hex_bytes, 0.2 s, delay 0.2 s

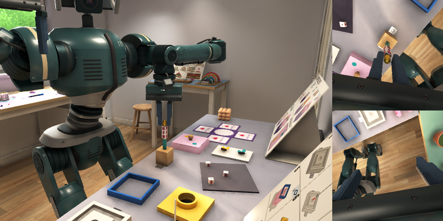R -296 4 476, 0 100 0, -62 0 -79, 110. L -5 233 743, 0 100 -1, -99 0 11, 18. Base. Camera 1199, 0 26 97, 100 0 0

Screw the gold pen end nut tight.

8008008008008008000008008008008067FF239D60800800800
